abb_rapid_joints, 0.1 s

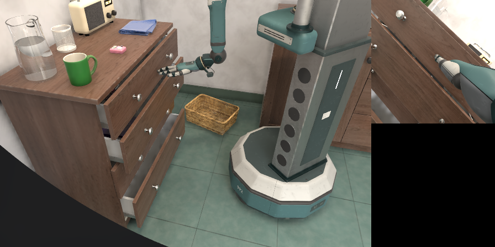R joints -57 74 110 -66 0, 341 460 644, 23 35 -91, 49 76 42, 27, tips 55 104 74, 27 141 101, 6 151 104. Torso joints 599. Camera -738 991 1325, 70 -37 -61, -48 -88 -2
MoveAbsJ [-57.0,73.7,110.2,-65.8,-0.2], vmax, fine, tool0;
g_MoveTo 27.4;
Set_thumb [55.2,103.7,74.1];
Set_index [26.6,140.7,100.5];
Set_middle [5.7,151.4,104.1];
Set_torso [599.3];

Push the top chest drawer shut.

MoveAbsJ [-56.6,73.9,106.0,-61.5,-0.1], vmax, fine, tool0;
g_MoveTo 29.0;
Set_thumb [55.4,103.9,74.6];
Set_index [27.2,143.5,96.9];
Set_middle [3.7,154.4,100.1];
